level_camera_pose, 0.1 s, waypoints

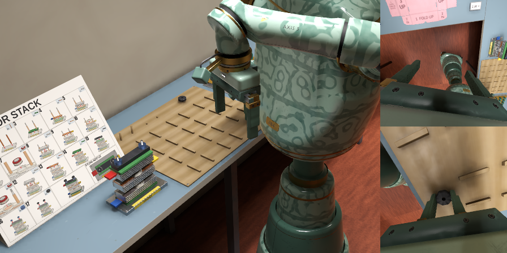R 161 1053 1667, 0 100 0, -67 0 74, 32. L 51 541 860, 0 100 0, -48 0 88, 110. Base. Camera 1068, -4 54 84, 100 8 0
R540763667500600500433500574032 L513635465500600500452500588110 B500500500

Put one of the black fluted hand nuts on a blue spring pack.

R529754657500600500411500546000
